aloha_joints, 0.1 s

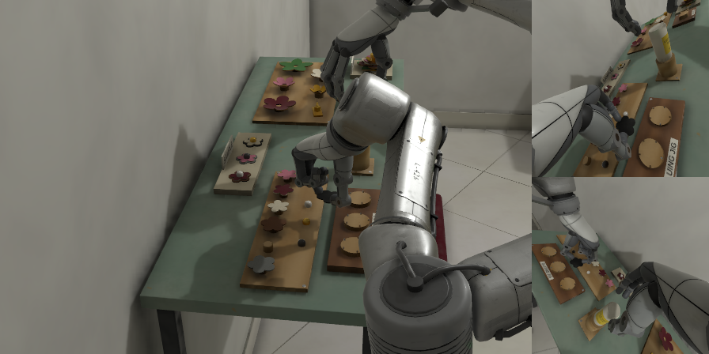R joints 62 73 -31 125 -100 85 -139, 496 -197 154, 0 0 -100, 92 39 0, 50, tips 13 18 134, 25 84 136, 6 84 135, -11 85 131. L joints 68 44 -62 130 53 -76 56, 544 -9 52, -1 -2 -100, -73 68 -1, 12, tips 16 -30 122, 18 -71 123, 7 -47 73, -11 -45 65. Torso joints 525. Camera 488 929 645, 14 -85 -51, -99 -13 -5
[1.191, 0.768, -1.080, 2.272, 0.933, -1.322, 0.970, 0.12, 0.016, -0.030, 0.122, 0.018, -0.071, 0.123, 0.007, -0.047, 0.073, -0.011, -0.045, 0.065, 1.081, 1.266, -0.534, 2.179, -1.749, 1.477, -2.426, 0.48, 0.013, 0.018, 0.134, 0.025, 0.084, 0.136, 0.006, 0.084, 0.135, -0.011, 0.085, 0.131, 0.525]

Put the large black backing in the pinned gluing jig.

[1.215, 0.694, -1.120, 2.309, 0.905, -1.344, 0.965, 0.00, 0.016, -0.035, 0.121, 0.019, -0.067, 0.123, 0.007, -0.048, 0.071, -0.011, -0.046, 0.064, 1.081, 1.266, -0.534, 2.179, -1.749, 1.476, -2.425, 0.48, 0.013, 0.018, 0.134, 0.025, 0.084, 0.136, 0.006, 0.083, 0.135, -0.011, 0.084, 0.131, 0.525]
